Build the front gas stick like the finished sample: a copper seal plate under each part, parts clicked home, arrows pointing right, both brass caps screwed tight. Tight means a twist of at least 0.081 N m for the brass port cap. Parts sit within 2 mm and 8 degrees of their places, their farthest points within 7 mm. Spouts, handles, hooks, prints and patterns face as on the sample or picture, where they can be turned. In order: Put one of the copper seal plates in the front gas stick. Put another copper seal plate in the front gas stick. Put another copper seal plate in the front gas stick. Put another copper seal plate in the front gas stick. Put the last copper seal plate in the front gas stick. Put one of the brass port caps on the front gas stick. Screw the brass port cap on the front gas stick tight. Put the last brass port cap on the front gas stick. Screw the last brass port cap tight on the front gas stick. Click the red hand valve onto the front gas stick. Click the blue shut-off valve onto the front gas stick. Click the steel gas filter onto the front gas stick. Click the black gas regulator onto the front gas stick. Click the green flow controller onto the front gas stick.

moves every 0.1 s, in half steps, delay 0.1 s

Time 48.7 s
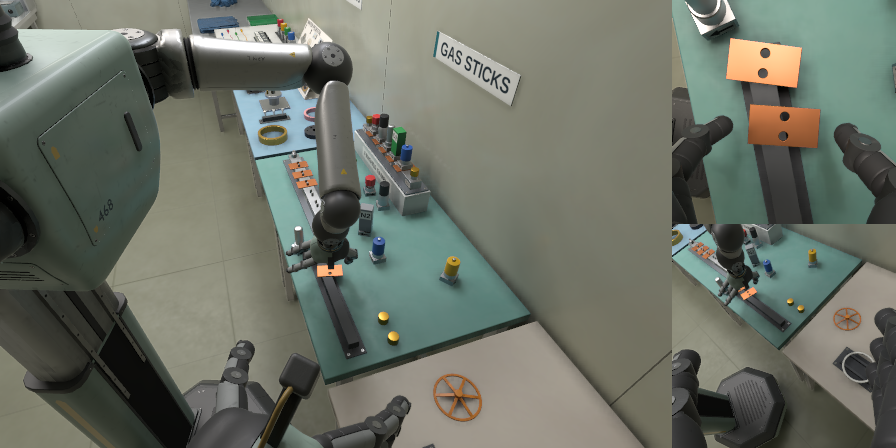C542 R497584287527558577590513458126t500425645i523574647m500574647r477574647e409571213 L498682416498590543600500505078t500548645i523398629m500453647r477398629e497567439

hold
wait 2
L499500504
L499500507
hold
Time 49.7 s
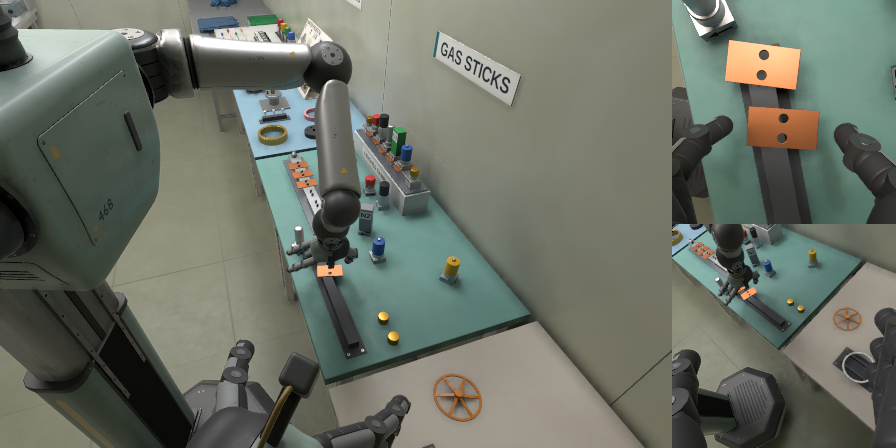C542 R497584287527558577590513458126t500425645i523574647m500574647r477574647e409571213 L498682417498591542600500505078t500548645i523398629m500453647r477398629e497567440

L500540500499498504500
L499536501
L497522503
hold
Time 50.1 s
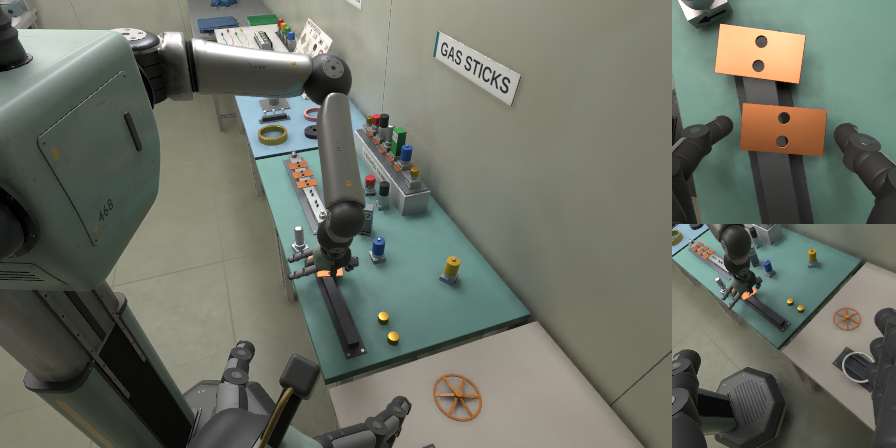C542 R497584286527558577590513458126t500425645i523574647m500574647r477574647e409571213 L498689416495591542600503506078t500548645i523398629m500453647r477398629e497572438

hold
hold
Lt500499500m500502500
Lt500495500m500505500
Lt500492500m500508500
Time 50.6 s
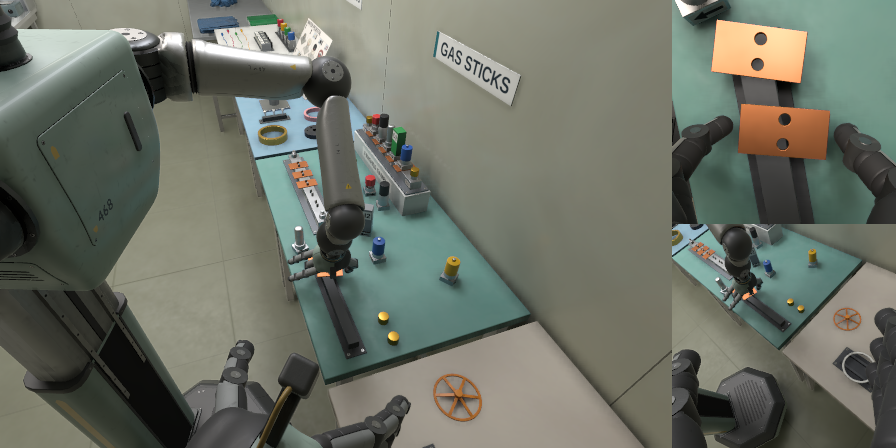C542 R497584287527558577590513458126t500425645i523574647m500574647r477574647e409571213 L498690416495591542600503506077t500548645i523398629m500454647r477398629e497573438

Lt500489500m500510500
Lt500491500m500505500
Lt500501500m500502500
Lt500498500i500503503m500508499r500502502
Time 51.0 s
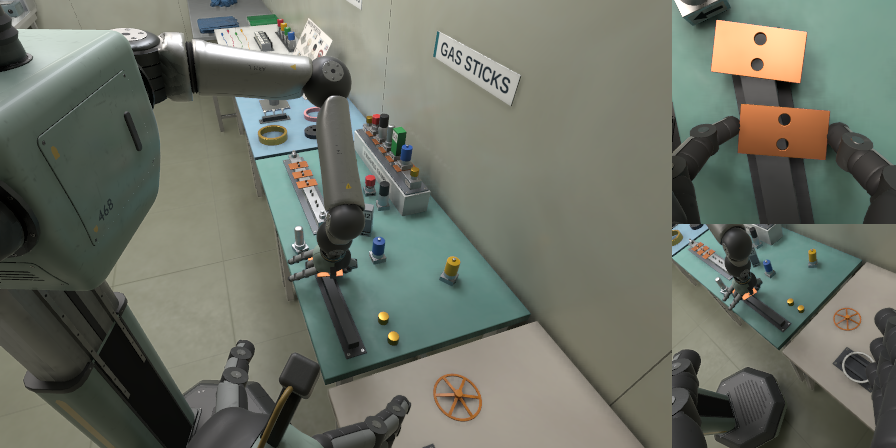C542 R497584287527558577590513458126t500425645i523574647m500574647r477574647e409571213 L498690417495591542600503506065t500541645i523398629m500459647r477398629e497573438

Li500506505r500505504
Lt500496499i500506505m500508499r500506505
Lt500495499i500506505r500505504
L497496503i500506505r500506504
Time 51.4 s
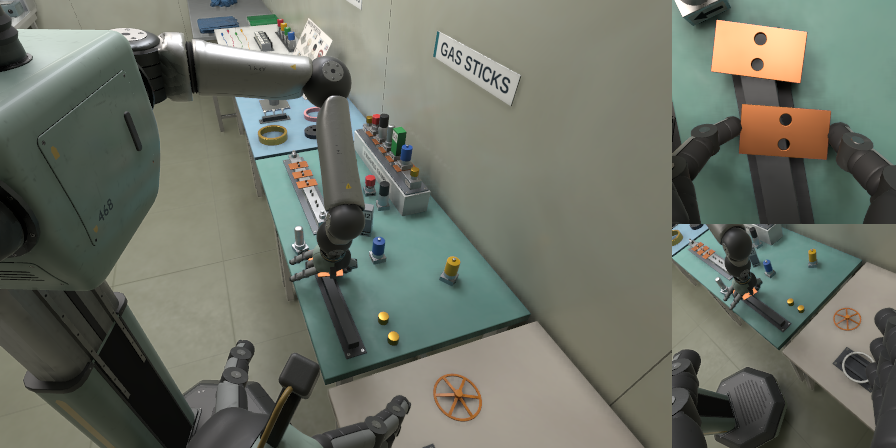C542 R497584287527558577590513458126t500425645i523574647m500574647r477574647e409571213 L498690417495591542600503506064t500543645i523403634m500461646r477403634e497573438

L497480503i500506504r500505504
L497456503i500502502r500505503
L494432520e500446525
L491416542500496500500i500502501r500501501e496420538
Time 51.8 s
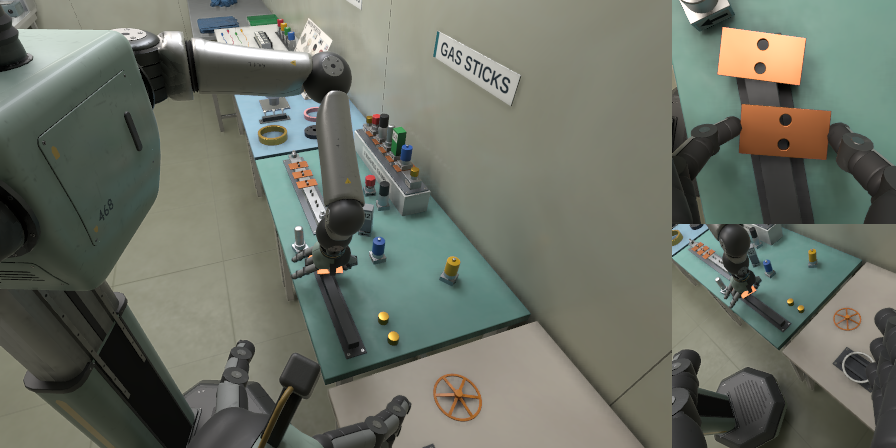C542 R497584287527558577590513458126t500425645i523574647m500574647r477574647e409571213 L498686417495591542600503506064t500542645i523409638m500461646r477408638e497570439

Re501494499 L484422575500492500500i500501501r500503502e481416564
L477438605500490500500e463434587
L472458620500490500500i500501500r500500499
L472468626500490500500i500498499r500500499
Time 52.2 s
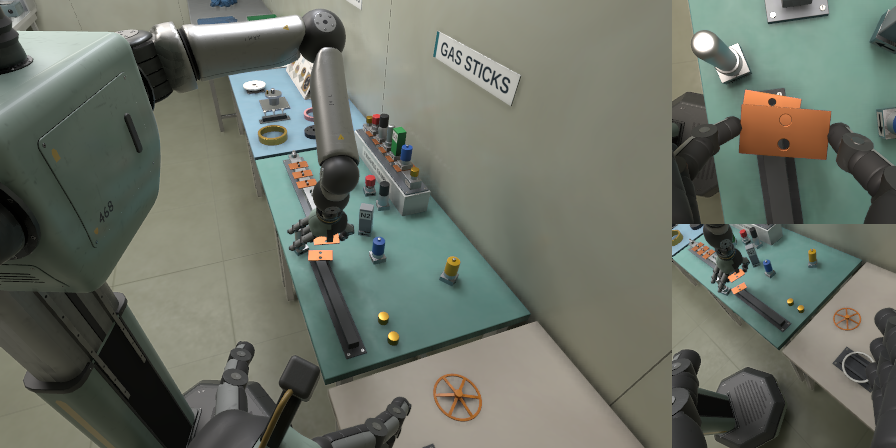C542 R497584286527558577590513458126t500425645i523574647m500574647r477574647e409571213 L495670431494591542599502510064t500542645i523408638m500461646r477412640e493554453

L472478629501488501500i500499499r500501501e419490614
L474484624501488501500i500502501e413496603
L474492627500488500500i500502501e408496591
L474502624501490499500i500502501r500501500e406506579
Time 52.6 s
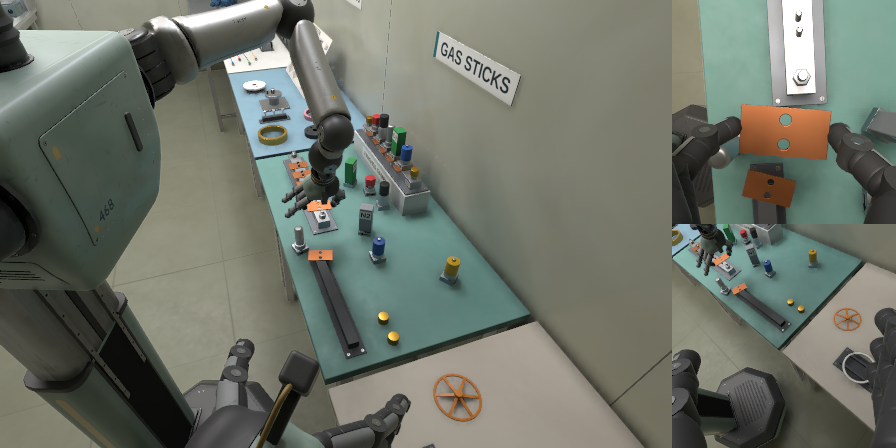C542 R497584287527558577590513458126t500425645i523574647m500574647r477574647e409570213 L489665462489591540598503520064t500542645i523410639m500461646r477412640e470550483

L475522623501490499500i500503501r500499499e408538569
L475540617500490500500e408556560
Re500496500 L475552606503490500500i500502501r500501500e429556539
L481558586503492500500e457546520
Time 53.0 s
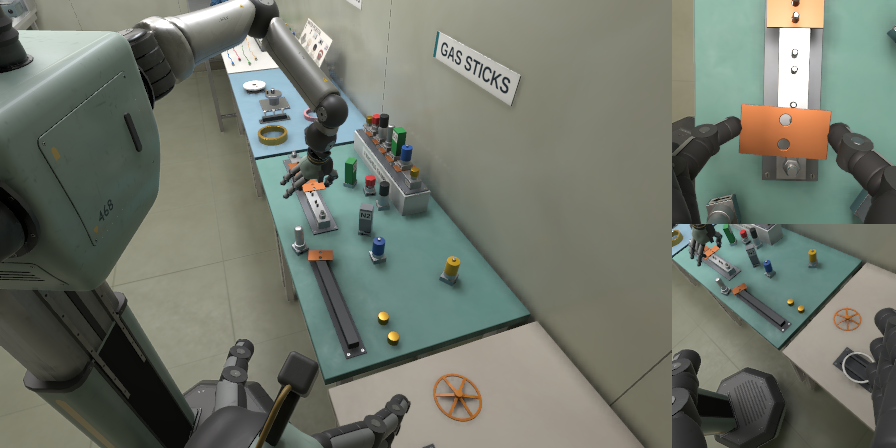C542 R497584287527558577590513458126t500425645i523574647m500574647r477574647e409571213 L485669485486591539596503527064t500542645i523413640m500461646r477412640e454556494

L488548557501496499500e479532507
L493534535501498499500e489524503
L496522516e497516500
L497514503e503512497
